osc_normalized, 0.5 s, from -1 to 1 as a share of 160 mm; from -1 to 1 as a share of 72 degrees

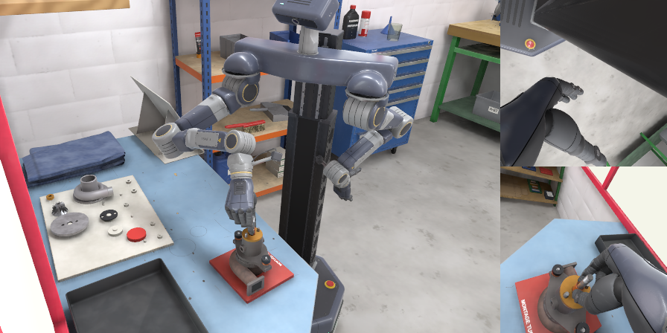R 478 25 162, -2 22 -97, 96 27 4, 3, tips 16 33 124, 16 58 125, 7 45 63, -10 43 56, -22 42 50. L -147 185 9, -91 39 -14, -2 29 96, 96, tips 15 12 123, 21 -106 124, 4 -106 125, -13 -107 122, -28 -104 102. Base. Camera 1289 372 869, -79 -35 -50, -42 91 3

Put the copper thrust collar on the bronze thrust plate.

[-0.002, 0.000, -0.029, 0.000, 0.000, 0.000, 1.00, 0.000, 0.000, 0.000, 0.000, 0.000, 0.000, 0.000, 0.000, 0.000, 0.000, 0.000, 0.000, 0.000, 0.000, 0.000, 0.000, 0.000, 0.000, 0.000, 0.000, 0.000, -1.00, 0.000, 0.000, 0.000, 0.000, 0.000, 0.000, 0.000, 0.000, 0.000, 0.000, 0.000, 0.000, 0.000, 0.000, 0.000, 0.000, 0.000, 0.000]
